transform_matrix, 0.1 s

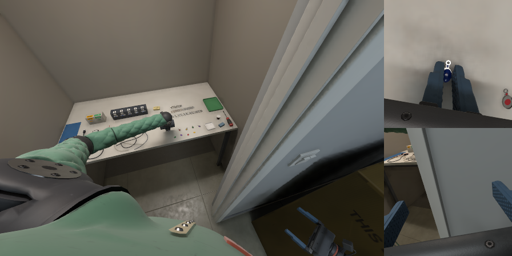R 388 -351 161, 44 90 -7, 90 -44 6, 110. L 753 498 17, 27 21 -94, 62 -79 0, 12. Camera 129 31 893, 61 25 -75, 37 -93 0
right matrix: -0.018 0.899 0.438 0.388 0.089 -0.435 0.896 -0.351 0.996 0.055 -0.072 0.161; gripper: 0.110
left matrix: 0.738 0.619 0.269 0.753 0.582 -0.785 0.211 0.498 0.342 0.001 -0.940 0.017; gripper: 0.012

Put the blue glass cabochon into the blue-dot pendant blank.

right matrix: -0.019 0.899 0.438 0.388 0.088 -0.435 0.896 -0.351 0.996 0.056 -0.071 0.161
left matrix: 0.738 0.619 0.268 0.753 0.582 -0.785 0.211 0.499 0.342 0.000 -0.940 0.017; gripper: 0.010
